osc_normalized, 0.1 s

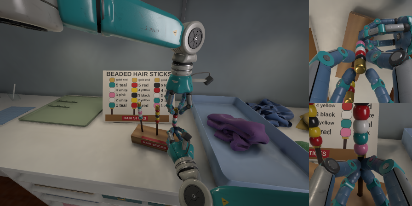R 467 -78 98, 100 8 0, 6 -71 -70, 4, tips 0 -8 121, 9 0 123, 0 9 122, -9 0 122. L 475 -78 197, 0 0 -100, -72 -69 0, 24, tips 0 19 123, 19 0 123, 0 -18 123, -19 0 123. Base. Head 0 30. Camera 167 0 401, 87 0 -50, 0 -100 0

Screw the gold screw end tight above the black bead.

[0.000, 0.000, 0.000, 0.000, 0.000, 0.000, 1.00, 0.000, 0.000, 0.000, 0.000, 0.000, 0.000, 0.000, 0.000, 0.000, 0.000, 0.000, 0.000, 0.000, 0.000, 0.000, 0.001, 0.001, 0.318, 0.60, 0.000, 0.000, 0.000, 0.000, 0.000, 0.000, 0.000, 0.000, 0.000, 0.000, 0.000, 0.000, 0.000, 0.000, 0.000, 0.000, 0.000]
